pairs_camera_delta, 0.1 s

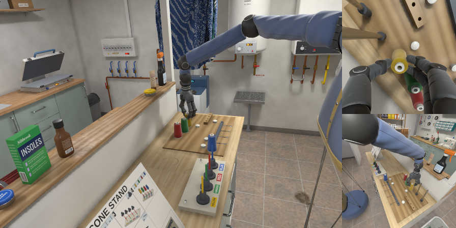R 113 5 1608, 8 92 39, 56 29 -78, 34, tips 0 -30 177, 15 28 178, -15 27 178. Base. Camera 1600, -7 -92 -39

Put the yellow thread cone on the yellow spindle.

position x=-2 y=-22 z=-10 grip=-15 thumb thumb_x=+0 thumb_y=+6 thumb_z=-1 index index_x=+0 index_y=-5 index_z=-1 middle middle_x=+0 middle_y=-3 middle_z=-1
